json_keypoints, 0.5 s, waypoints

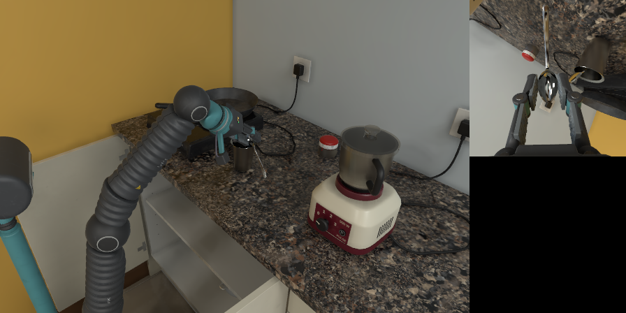R 512 -118 1091, 76 2 -65, -42 78 -47, 27. Camera -47 -726 1561, 54 65 -54, 77 -64 1
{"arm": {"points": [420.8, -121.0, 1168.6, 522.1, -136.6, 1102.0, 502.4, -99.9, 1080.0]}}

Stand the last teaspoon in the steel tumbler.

{"arm": {"points": [436.2, -65.1, 1178.8, 548.0, -48.9, 1137.1, 543.0, -29.5, 1136.0]}}
